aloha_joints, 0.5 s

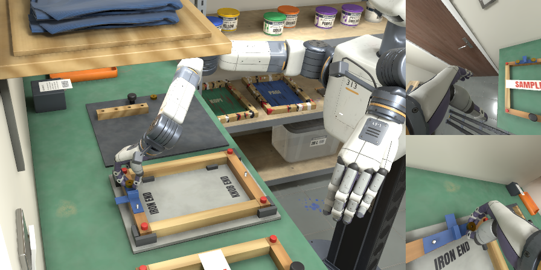R joints 94 39 -109 76 61 -84 109, 667 -344 64, 1 1 -100, 41 -91 0, 18, tips 16 29 124, 23 62 125, 6 63 125, -9 40 59, -21 40 54. L joints 110 41 -71 84 71 -102 50, 611 255 412, 0 0 -100, -97 -24 0, 96, tips 15 12 123, 21 -106 124, 4 -106 125, -13 -107 122, -28 -104 102. Torso joints 628. Base. Camera 1209 550 924, -56 -62 -56, -76 65 5
[1.924, 0.718, -1.238, 1.466, 1.235, -1.781, 0.874, 1.00, 0.015, 0.012, 0.123, 0.021, -0.106, 0.124, 0.004, -0.106, 0.125, -0.013, -0.107, 0.122, -0.028, -0.104, 0.102, 1.637, 0.675, -1.896, 1.326, 1.062, -1.473, 1.896, 0.19, 0.016, 0.029, 0.124, 0.023, 0.062, 0.125, 0.006, 0.063, 0.125, -0.009, 0.040, 0.059, -0.021, 0.040, 0.054, 0.628, 0.000, 0.000, 0.000]

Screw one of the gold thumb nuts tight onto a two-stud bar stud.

[1.923, 0.721, -1.237, 1.472, 1.235, -1.781, 0.877, 1.00, 0.015, 0.012, 0.123, 0.021, -0.106, 0.124, 0.004, -0.106, 0.125, -0.013, -0.107, 0.122, -0.028, -0.104, 0.102, 1.583, 0.506, -1.845, 1.029, 1.193, -1.720, 2.196, 0.21, 0.015, 0.027, 0.124, 0.023, 0.064, 0.125, 0.006, 0.064, 0.125, -0.009, 0.041, 0.058, -0.021, 0.040, 0.053, 0.629, 0.000, 0.000, 0.000]
